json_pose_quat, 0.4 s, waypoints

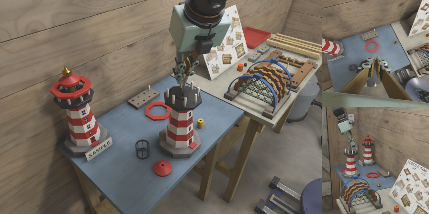R 749 551 271, 34 -20 -92, -49 -87 1, 6. Camera 375 1061 664, 52 -57 -64, -74 -67 0
{"arm": {"position": [0.749, 0.551, 0.271], "rotation": [0.053, 0.948, -0.250, 0.191], "gripper": 0.006}}

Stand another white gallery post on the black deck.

{"arm": {"position": [0.749, 0.551, 0.264], "gripper": 0.000}}
